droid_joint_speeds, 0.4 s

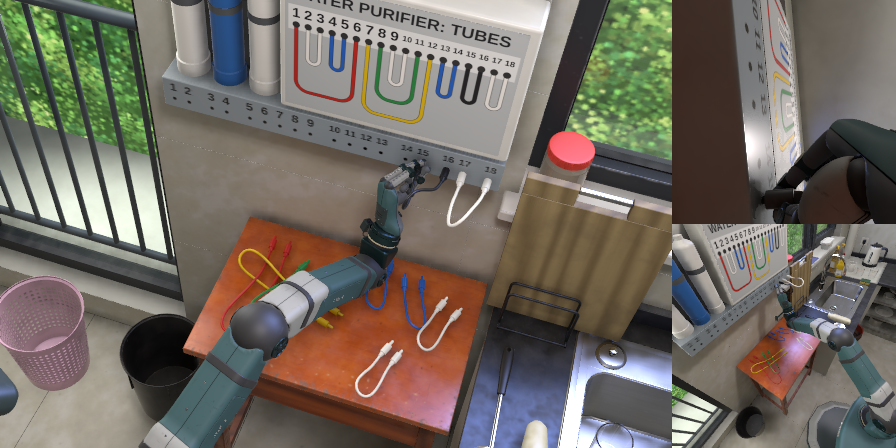R joints 15 52 71 -92 -22, 793 -198 434, 80 -45 40, -24 37 90, 0, tips 7 44 120, 17 53 124, 7 45 63. Torso joints 513. Base. Camera -332 -455 1649, 59 22 -78, 40 -91 4

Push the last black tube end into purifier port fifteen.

[0.00, -0.11, 0.18, 0.01, -0.04, 0.91, -0.010, -0.099, 0.037, -0.017, 0.099, 0.041, -0.001, -0.002, 0.018, 0.000, 0.000, 0.000, 0.007]
